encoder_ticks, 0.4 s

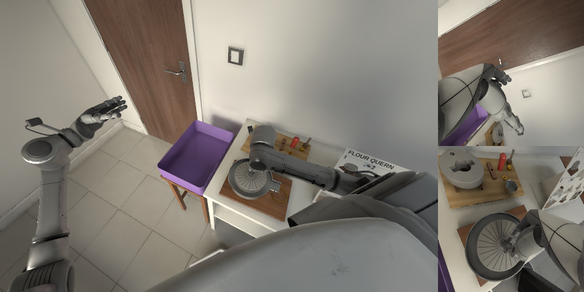R joints 3 47 -32 132 36 -112 156, 407 -324 156, 12 41 -90, -25 -87 -43, 1, tips 16 38 134, 17 61 135, 7 49 68, -12 46 60. L joints 24 19 -2 85 -87 50 -136, 676 96 445, 0 -99 17, -96 5 29, 104, tips 9 10 133, 25 -112 135, 7 -113 135, -11 -113 131. Torso joints 923. Camera 124 -31 814, 56 -25 -79, -41 -91 0
2084,2587,1689,3544,2463,779,3818,1,16,38,134,17,61,135,7,49,68,-12,46,60,2322,2269,2023,3018,1060,2622,504,104,9,10,133,25,-112,135,7,-113,135,-11,-113,131,923

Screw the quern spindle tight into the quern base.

2095,2629,1664,3547,2476,829,3725,3,16,36,134,17,63,135,7,49,68,-12,46,61,2323,2269,2023,3018,1059,2622,505,104,9,10,133,25,-112,135,7,-113,135,-11,-113,131,923
